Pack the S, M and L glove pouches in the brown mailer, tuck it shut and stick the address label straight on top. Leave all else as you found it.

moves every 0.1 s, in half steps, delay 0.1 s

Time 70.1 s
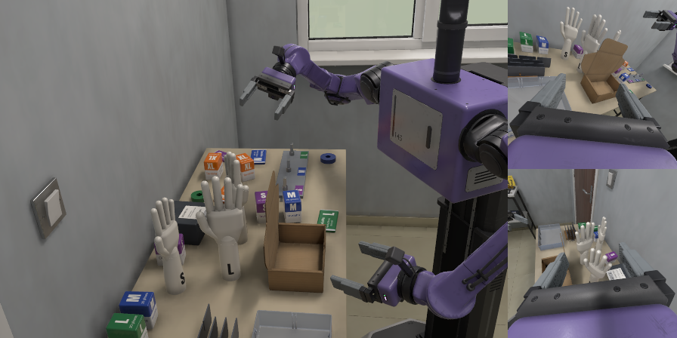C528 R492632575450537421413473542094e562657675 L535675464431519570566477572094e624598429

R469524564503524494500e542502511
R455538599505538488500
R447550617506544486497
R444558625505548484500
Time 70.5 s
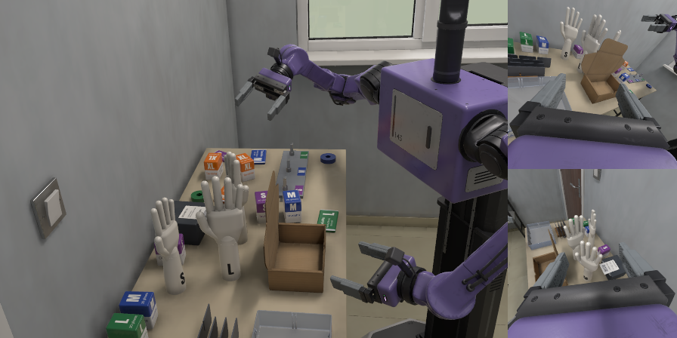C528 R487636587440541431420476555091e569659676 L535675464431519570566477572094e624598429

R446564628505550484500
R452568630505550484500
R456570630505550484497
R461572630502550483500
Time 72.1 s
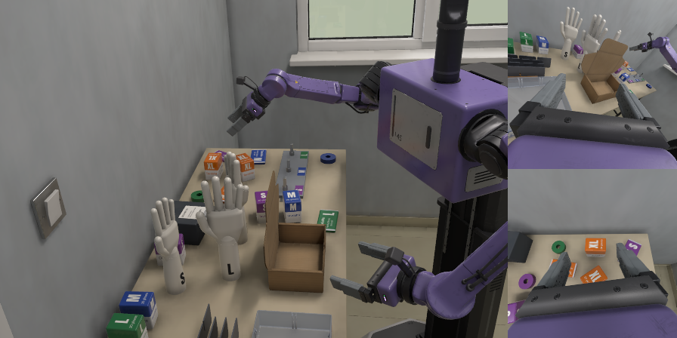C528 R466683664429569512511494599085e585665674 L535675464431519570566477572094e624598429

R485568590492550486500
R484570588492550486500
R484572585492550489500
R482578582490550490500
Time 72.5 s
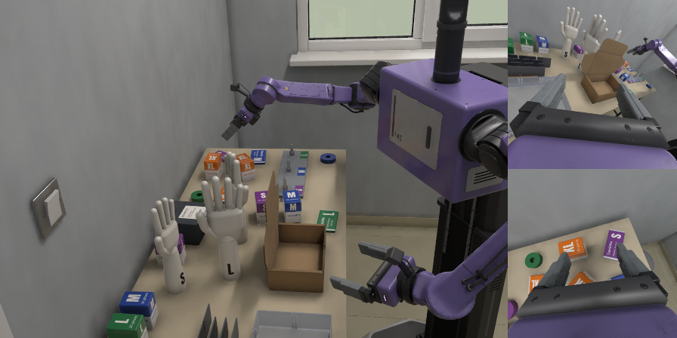C528 R463694679440575527537497593085e579664675 L535675464431519570566477572094e624598429

R481582576490548490500
R482578564491544491500
R484568551493536495500
R490546532495524498500
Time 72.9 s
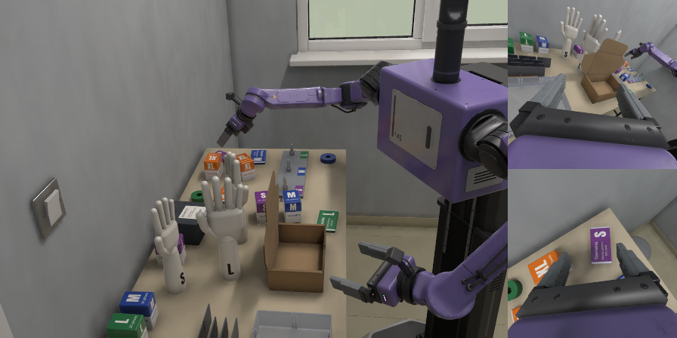C528 R460706689451579536558499582085e572663675 L535675464431519570566477572094e624598429

R495522516497512499500
hold
hold
R500500500
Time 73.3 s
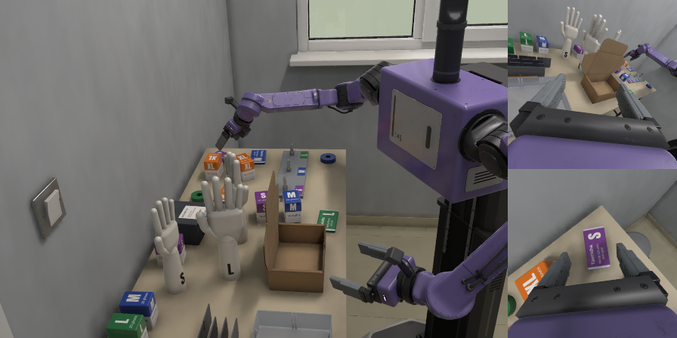C528 R460708690452580537561500580085e570663674 L535675464431519570566477572094e624598429

hold
R492512506500500500494
R482530517e478496498
R471548527e467482502
R467560531500502500494e457470505
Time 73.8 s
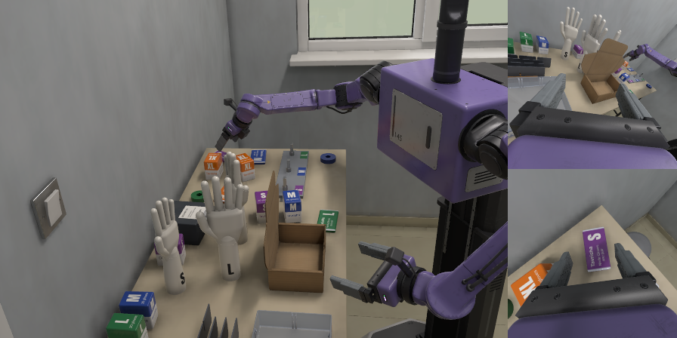C528 R458712692452580537561500580079e567662674 L535675464431519570566477572094e624598429

R470564529e459468504
R478560523500502500494e465480498
R487548514e475492495
hold
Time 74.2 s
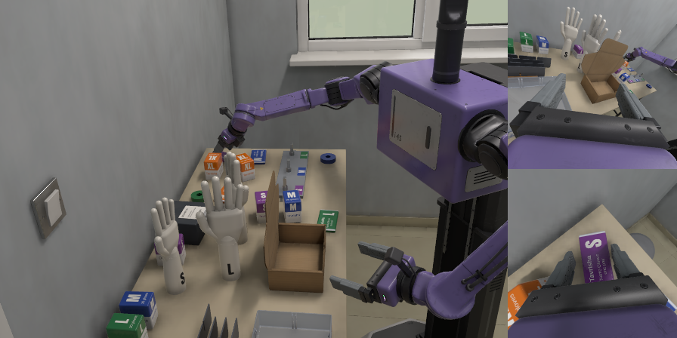C528 R453722696453580537561500579067e561659674 L535675464431519570566477572094e624598429

hold
hold
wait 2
R501504502
R501508502
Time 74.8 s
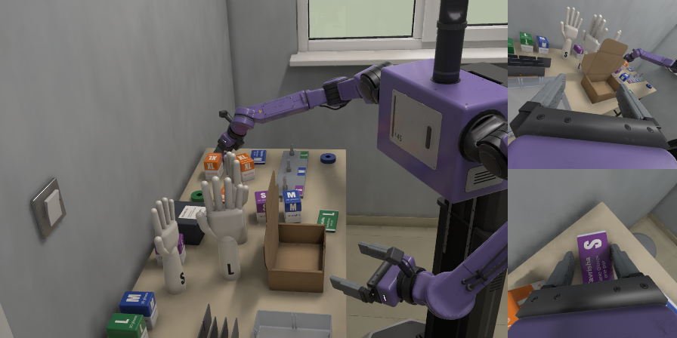C528 R453723696453580537561500579067e560659674 L535675464431519570566477572094e624598429

R500512500
R500512500
R500512500
R500514500
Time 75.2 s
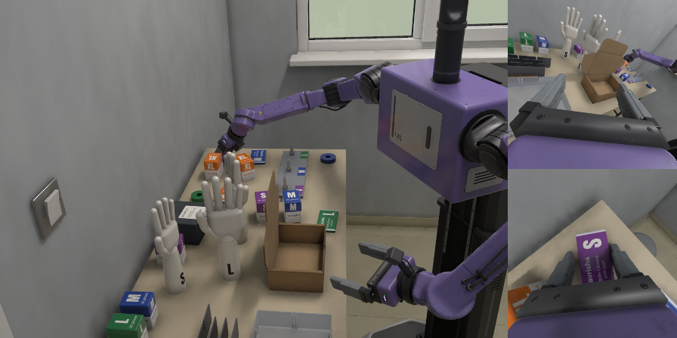C528 R453725696453580537561500579067e560660673 L535675464431519570566477572094e624598429

R500502500
hold
hold
hold
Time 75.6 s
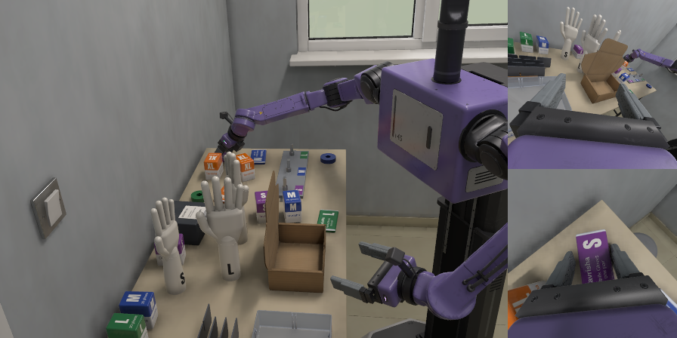C528 R453725696452580537561500579067e560659674 L535675464431519570566477572094e624598429

hold
hold
R500502500500500500494
hold
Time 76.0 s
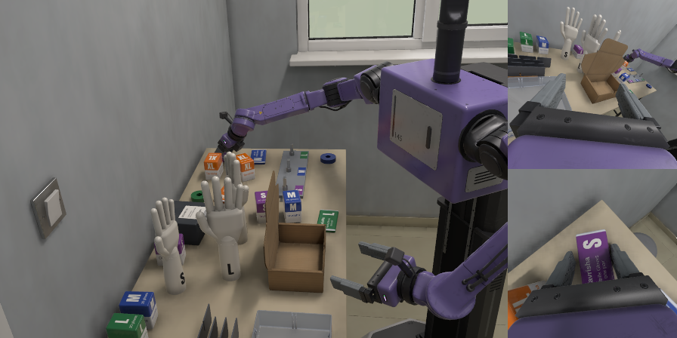C528 R453725696453580537561500579067e560659674 L535675464431519570566477572094e624598429

hold
R501500502500500500494
hold
R501500502500500500494
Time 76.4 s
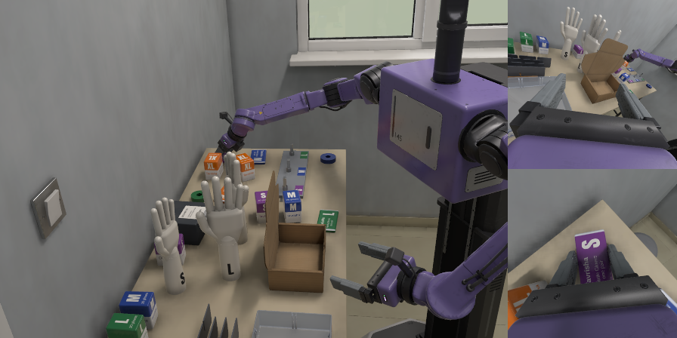C528 R453725696452580537561500579056e560659674 L535675464431519570566477572094e624598429

hold
R500500500502500499494
hold
R500502500500500500494
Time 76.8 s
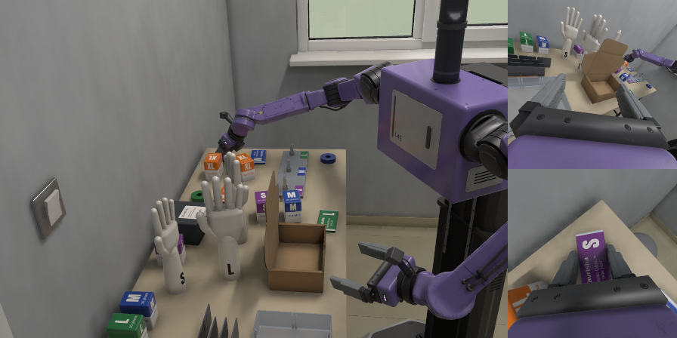C528 R453725696453580537561500579052e560659674 L535675464431519570566477572094e624598429

hold
R500502500500500500494
hold
R500500500500500500504
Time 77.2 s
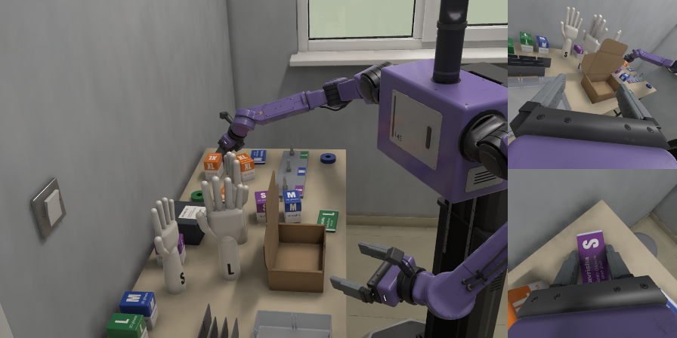C528 R453725696452580537561500579049e560659674 L535675464431519570566477572094e624598429

hold
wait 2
R507472483498494496506
R515442460495488491500
R525410437493480488500
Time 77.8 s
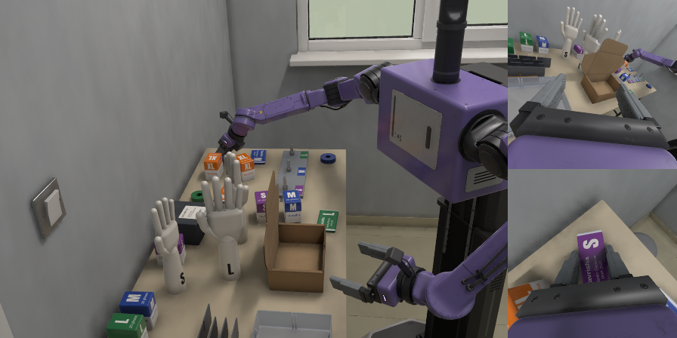C528 R454721694453581535560500580048e562657675 L535675464431519570566477572094e624598429

R532396420492476484500e532464522
R538394405491474482500
R542400396490472481500
R546406391490472481500
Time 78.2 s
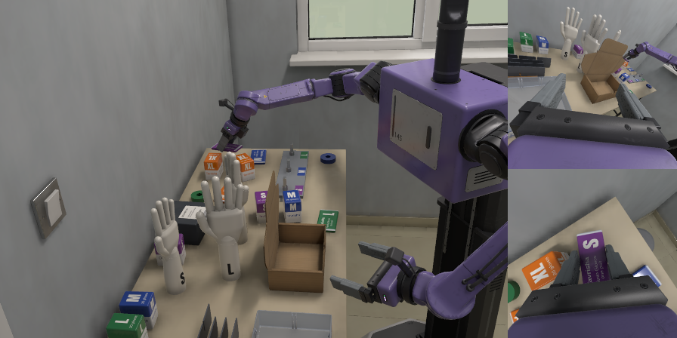C528 R460703679456587524547499589049e567652678 L535675464431519570566477572094e624598429

R547408389490470481500
R551410387491470480500
R553414383491468480500
R557420381493468479500
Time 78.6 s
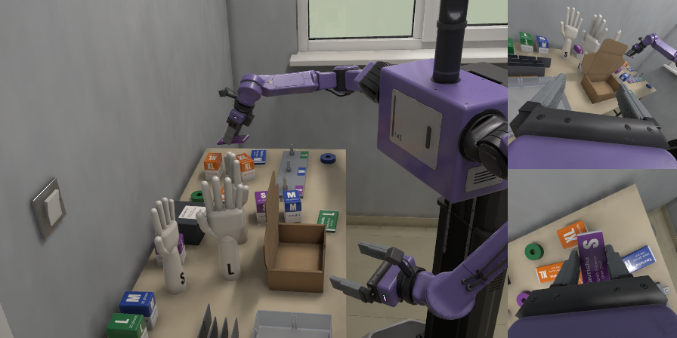C528 R467691663462591514533499594048e568649679 L535675464431519570566477572094e624598429

R559424380493468479500
R559426380495466478500
R560426379496466480500
R560430379497466481500
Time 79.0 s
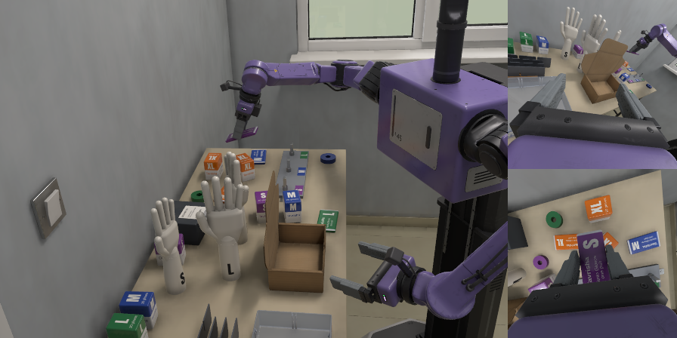C528 R477678642471596505513499599049e565644680 L535675464431519570566477572094e624598429

R564432378497466481500
R564436378500464482500
R566440377500464482500
R567442376500464484500
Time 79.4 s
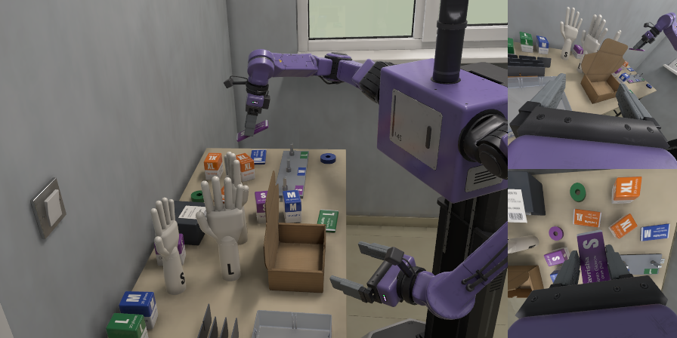C528 R487668622480598500494499600049e558637679 L535675464431519570566477572094e624598429

R567444376500464484500
R569450375500462487500
R569456375501460488500
R570460372502460490500
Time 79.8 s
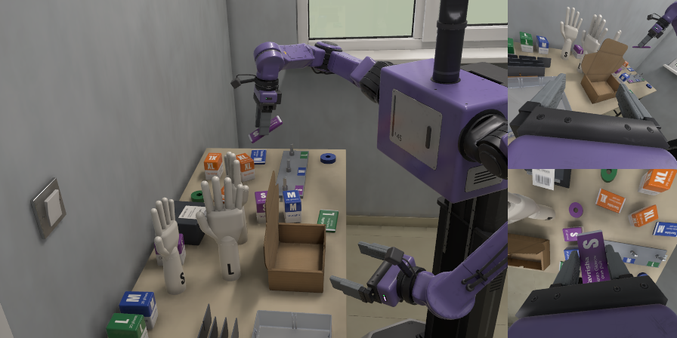C528 R497661604487599498476499597049e548625675 L535675464431519570566477572094e624598429

R570464372501460493500
R571472369499458494500
R570482368498458496500
R570492368497456499500
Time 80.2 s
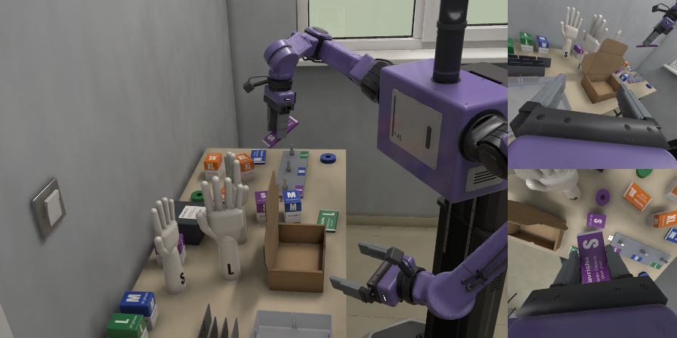C528 R508656584491599496455499589049e538611665 L535675464431519570566477572094e624598429

R567502367496456502500
R564516366493454504500
R557532365489456508500
R549550367485458510500e439490408
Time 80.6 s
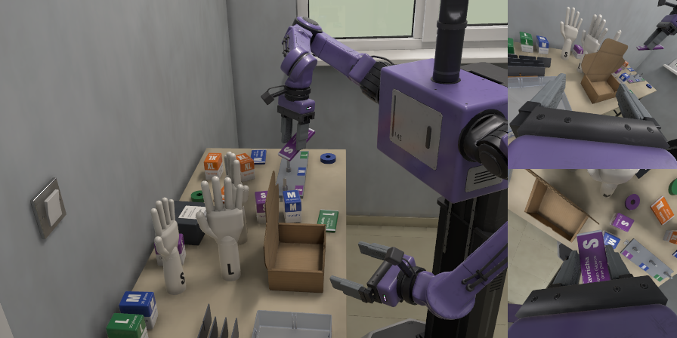C528 R518657563490599492434499576049e529602651 L535675464431519570566477572094e624598429

R539568373481460515500
R523586381477464517500
R510600391475468518500
R493610402474474516500
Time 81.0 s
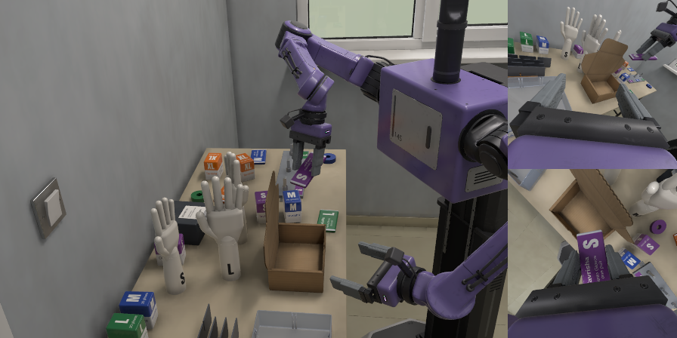C528 R522672541484596478419500559049e519604637 L535675464431519570566477572094e624598429

R480616411476478515500
R468620424478482514500
R461622435482486512500
R461612448484488508500
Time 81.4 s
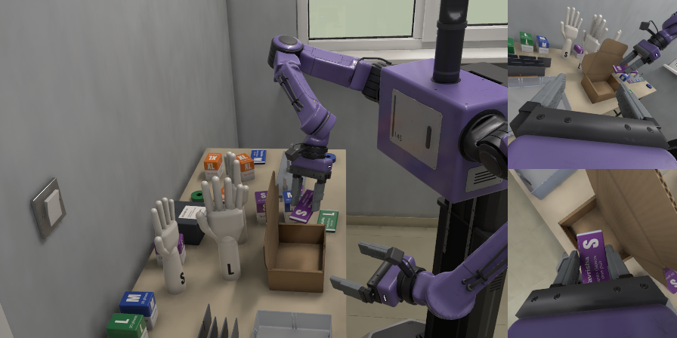C528 R518689530480592467415500552049e513613627 L535675464431519570566477572094e624598429

R466594462489490506500
R476562476493494504500
hold
hold
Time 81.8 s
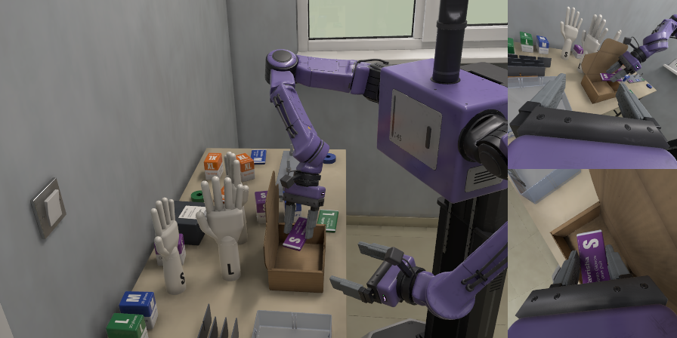C528 R513701525480590462412501548049e511620623 L535675464431519570566477572094e624598429

hold
hold
R498534501
R498568501500498500500
R499592503
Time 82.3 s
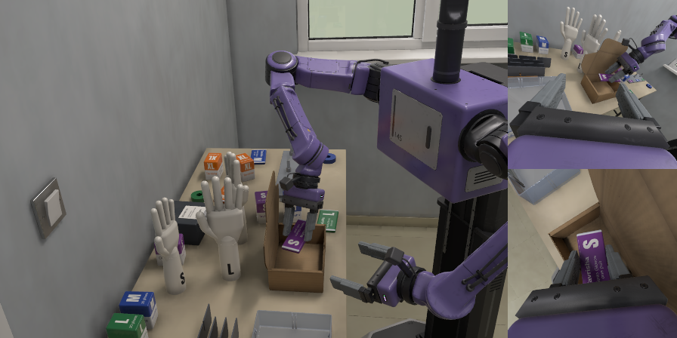C528 R513705525480590462412500548049e510622622 L535675464431519570566477572094e624598429

R499598503
R501590502
R501580502500500500519
R503556501
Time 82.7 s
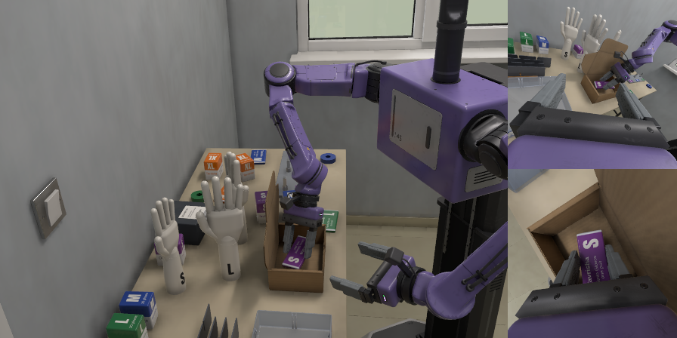C528 R513719525480590462412501548049e510631619 L535675464431519570566477572094e624598429

R501532502
hold
R500504500
hold
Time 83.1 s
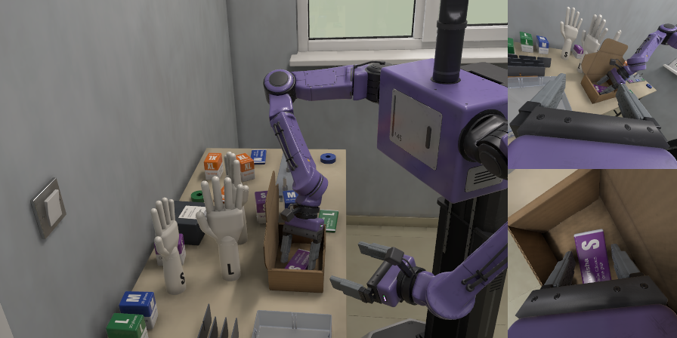C528 R513724525480590462412501548068e510633618 L535675464431519570566477572094e624598429

hold
hold
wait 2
R504462503500506500500
R506426506500512500503
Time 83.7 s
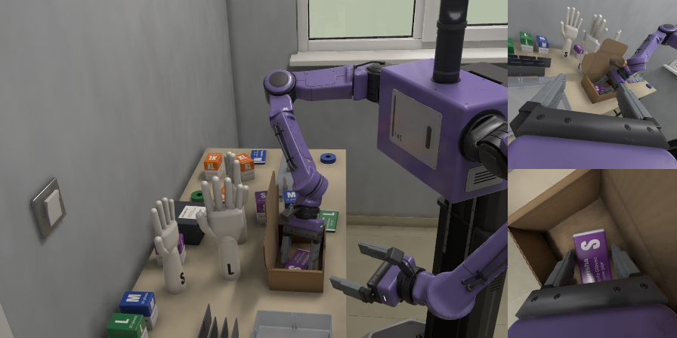C528 R513722525479590462413501549068e510633618 L535675464431519570566477572094e624598429

R509388509502518499500
R512370514504524498500
R514360518505528497500
R516358526505534497500
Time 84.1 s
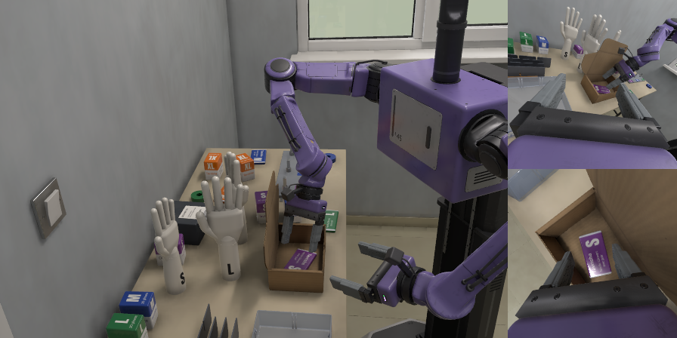C528 R515701528475591466420501560071e510622622 L535675464431519570566477572094e624598429

R518360534506540494500
R517364541508544494503
R513374550509548491500
R510386556509548491500
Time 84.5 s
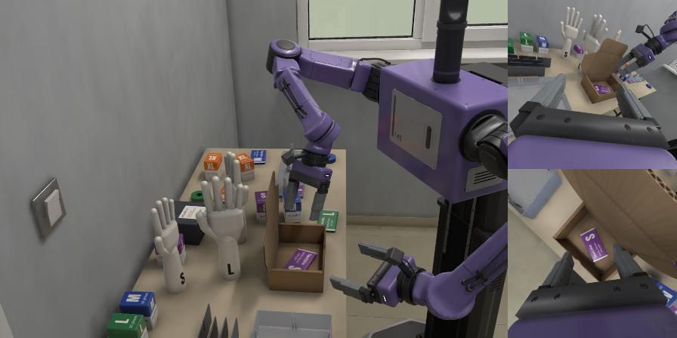C528 R517680534471593476437501577074e514609626 L535675464431519570566477572094e624598429

R504400563508550489500
R500412568508550489500
R496422573506550490500
R491434577506550490503
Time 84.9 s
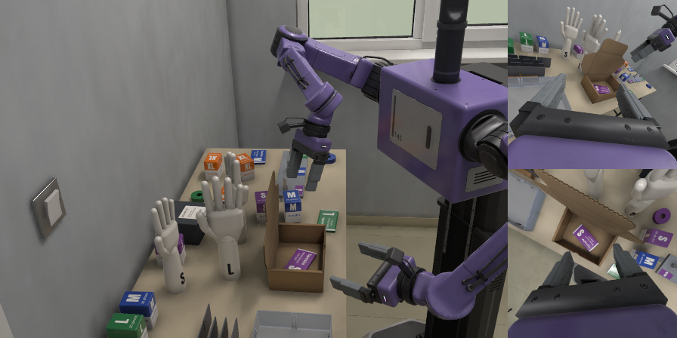C528 R517666545472595487460501592074e519602633 L535675464431519570566477572094e624598429

R487444582505550488500
R481452587505550488500e531500563
R477462592503550489500
R472470596502552490500 L498500505499502498500
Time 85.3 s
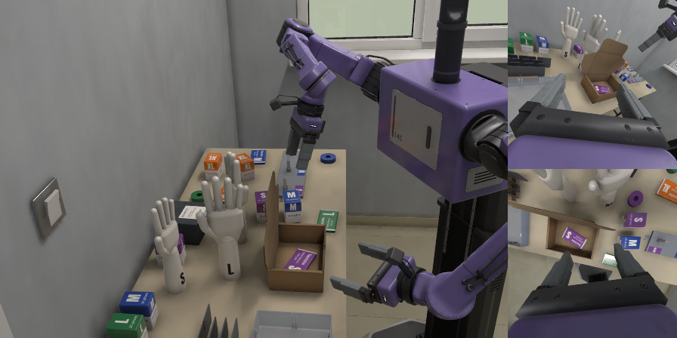C528 R515659557475597495483501599077e524602643 L535675464431519570566477572094e624598429

R468478601502552492500 L490506532494508497500
R465484605502552492503 L482512564487518493500
R461494609501552493500 L474516591482526492500
R457502616502552495500 L469520607479530491497
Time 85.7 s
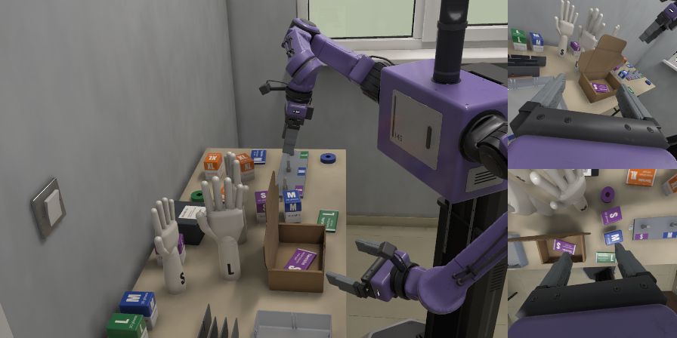C528 R509656575479598503515501599080e531605655 L532677473438526575572479566094e619597430

R453510620500552496500 L468520614476532490500
R453516625501550497500 L472522617477532492500e402474537
R452522627502550499500 L475522618476534493500e398472547
R453530632503552501503 L476524617476534493500
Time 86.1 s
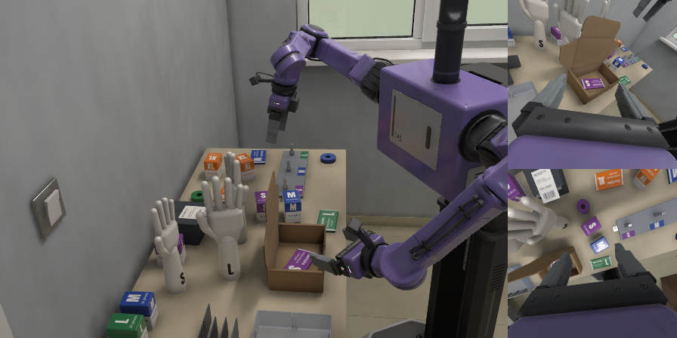C528 R502658592481598507538500592080e539614667 L528680490452537580581483557091e604593435

R452536635504552503500 L479524618474534494500
R453540636505552504500 L483524618475534495496
R455544637507550505500 L489524619475532495500
R458548638507550505500 L494524616476532497500
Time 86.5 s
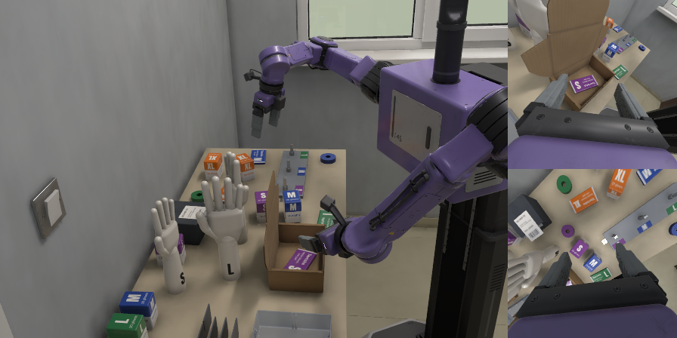C528 R494663614483598514562500578083e549627675 L525684509469550581590487542087e589590445

R461552639510548506500 L499524616474532498500
R463556640511548508500 L503524616474534498500
R467560642514548509500 L509526615472534499500e434478610
R472558635516546509500 L513526609475532500497
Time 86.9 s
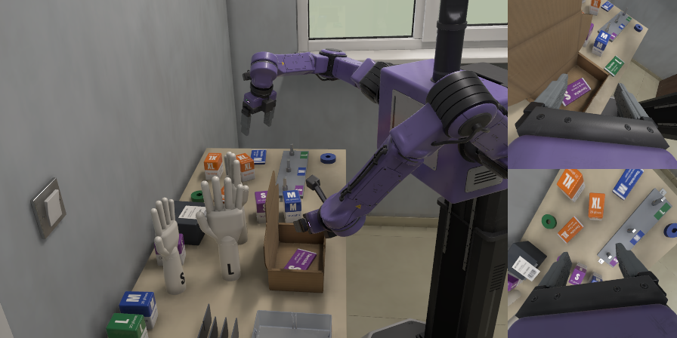C528 R488673638484596524583500556083e557637678 L525688530486563576597491525087e577587460

R483544600513532507500 L513518579482522500497e465500553
R492526557509518504500 L508510545e485520492
R498510522 Le501536447
Le507542433
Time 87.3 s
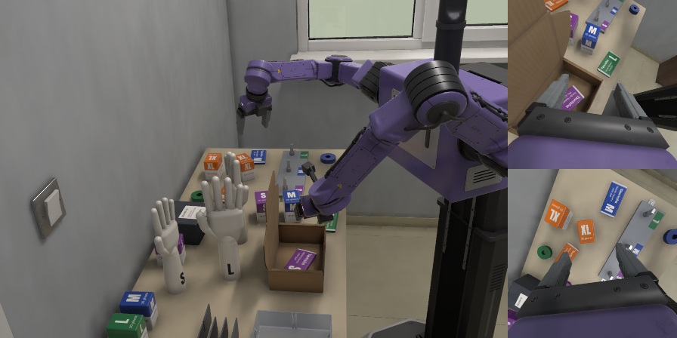C528 R486677648485594529588499547083e561641679 L526690538492568573598492518084e573588465

Le510546434
Le510546438
Le510548442
Le511548449
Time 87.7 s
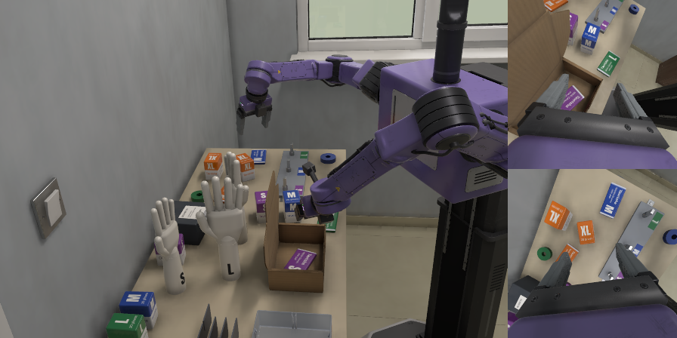C528 R486677648485594530588499547083e561641679 L526690538492567573598492518084e574595454

Re501494502 Le510548451
Le512550455
Le511550458
Le512554459
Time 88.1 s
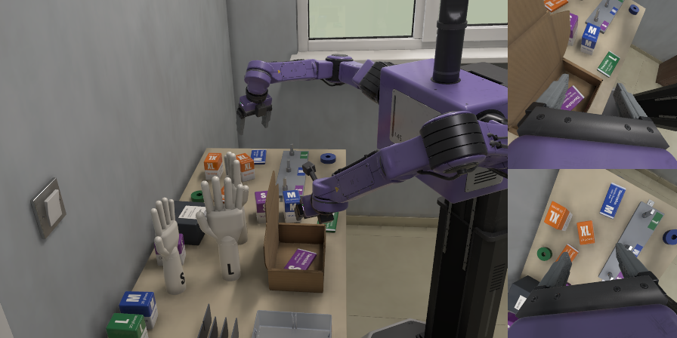C528 R486677648485594530588499547083e561640679 L526690538492567573598493518084e576603447

R500500504500502500500 L501500502e512556462
R496516534505512502500 L505508527494508501500e486532499
R492536574512526505500 L513518559485518501500e456502544
R491556611517536507500 L523526590479526502500e430478590
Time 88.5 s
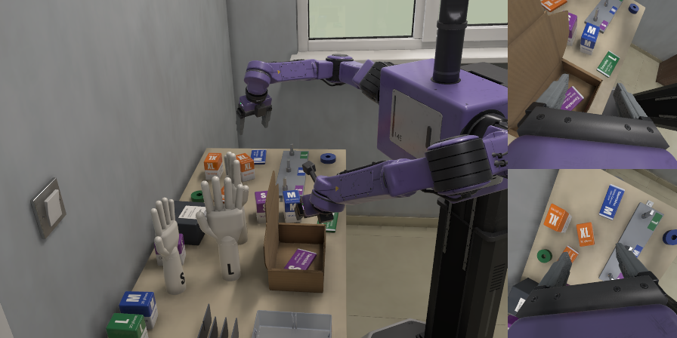C528 R486679652486593533591499542083e562641680 L527691541494569572599493515084e575609445

R495568632520542508500 L528530608475532504500e425468615
R501574633523542508500 L532534610473532505500e430468628
R510578629526542506500 L536540606473532505500
R516584619528540506500 L538546597476532506500
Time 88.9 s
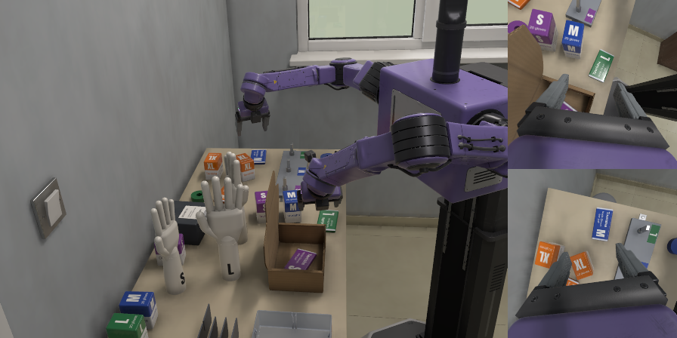C528 R485691673491588546598499520083e567645680 L532697558504579561600496498084e563604465

R519592612525538505500 L538554593477532508500
R519590599522534502500 L533560582480530509500
R518580581517528502500 L529560571483526507500
R513554554513520502500 L520546546489518506500
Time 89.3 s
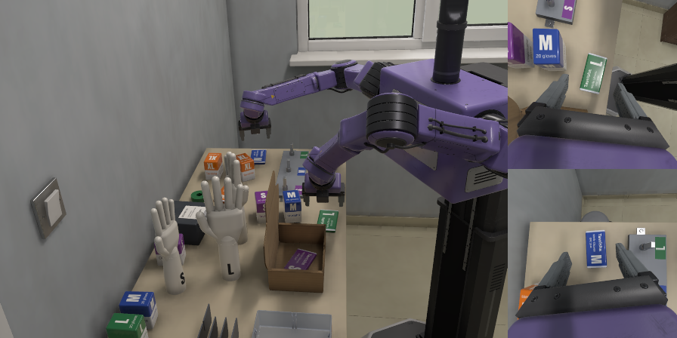C528 R488706691502581558600499499083e567646680 L538707573511587549598499480084e557604485

R508528528 L512526523
hold
hold
hold
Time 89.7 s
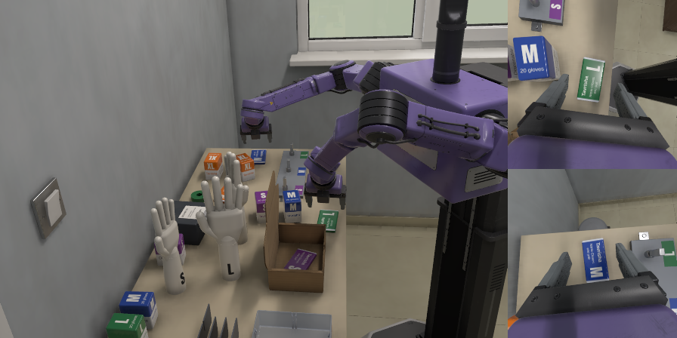C528 R489708693503580560600500495083e567647680 L539709575511587548597500477084e556606490

hold
R498520517500500500494 L499520514500500500494
R497538533500502500500 L500540525
R497556545500502500494 L502560533500500500494
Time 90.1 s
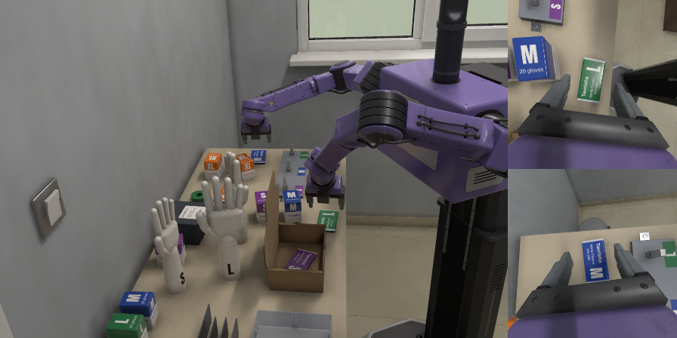C528 R489711695503580560600500495077e567647679 L539711577511587548597500477078e555608492

R497564545500504500500 L499566532
R499564537500502500496 L500564525500500500495e487550532
R500558525 L501556515e490546524
R502540512500500500494 L502538508500500500494e493534513
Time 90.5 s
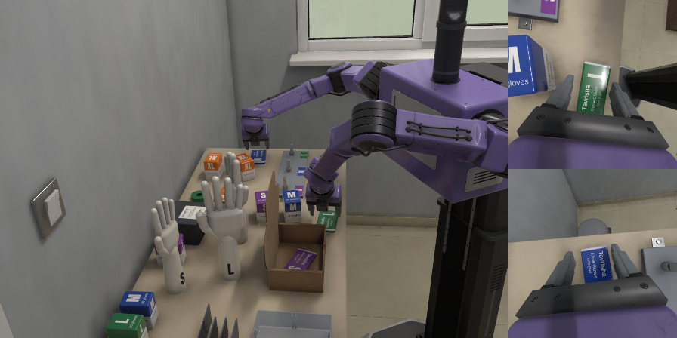C528 R488721701504580560600499493067e564648679 L539722581512587547597499477067e553616498

R500524504 L502524504
R502518504500500500494 L501520502499500503494
R499518503
R499518503498500501494 L496518502499500503494
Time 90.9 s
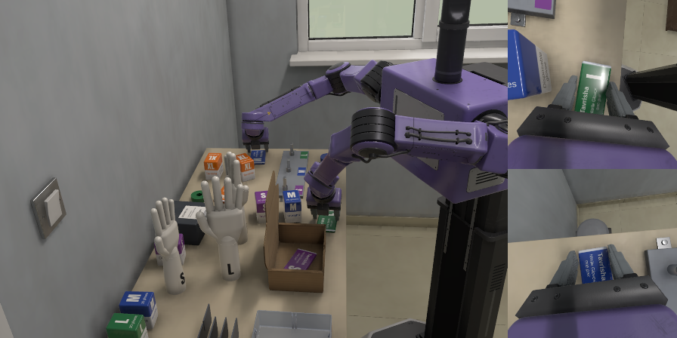C528 R489723702504579561600499494056e563648678 L539723581512587548597499477055e552617498

hold
L495518503499500503494
hold
R500518504498500501494 L495518503499500503493
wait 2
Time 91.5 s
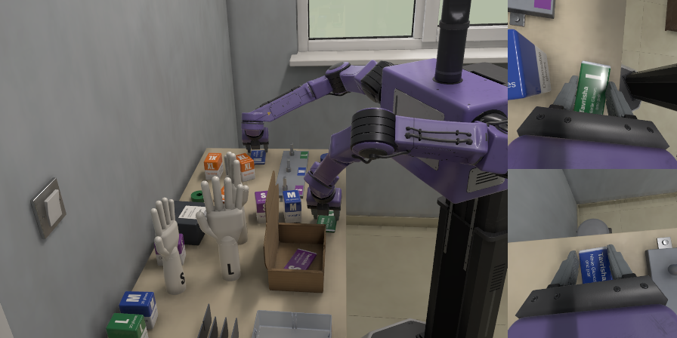C528 R488723702504579561600500494054e563648678 L539723581513587548597498477053e552618498

hold
R500518504497500499504
hold
L495518503499500503504
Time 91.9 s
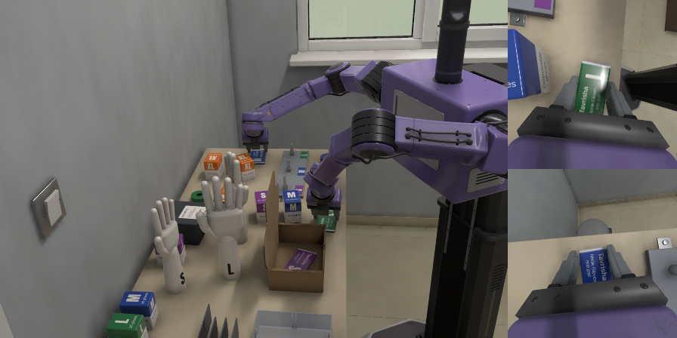C528 R488723702504579561600499494052e562648678 L539723581513587548597498477053e552618498

R502518504498500501490
hold
hold
hold
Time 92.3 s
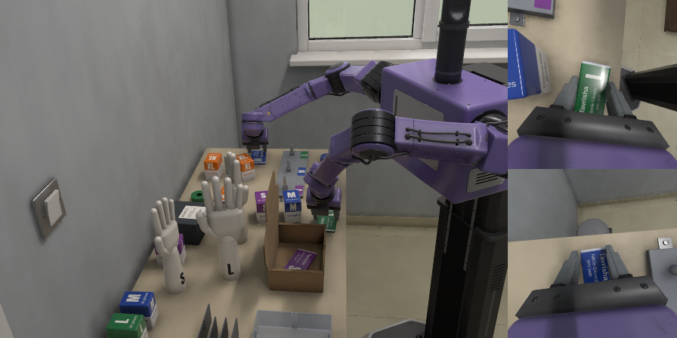C528 R488723702504579561600500494048e563648678 L539723581513587548597498477052e552618498

hold
R502518504497502499508
hold
hold
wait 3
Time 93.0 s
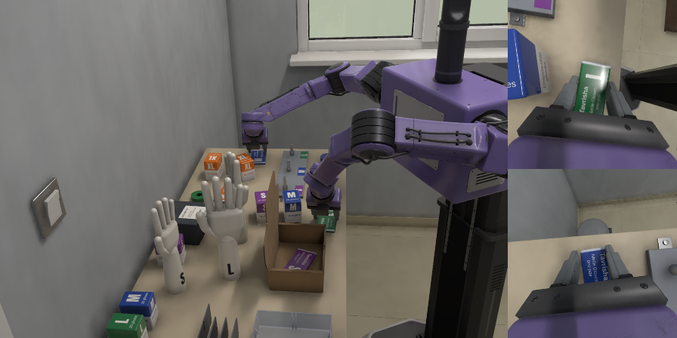C528 R488723702504579561600499494048e562648678 L539723581513587548597498477052e552618498

hold
hold
hold
hold
hold
hold
hold
R502518504498500501500
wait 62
R500504504 L496504502
R500490504498500501514 L496490502498500505510
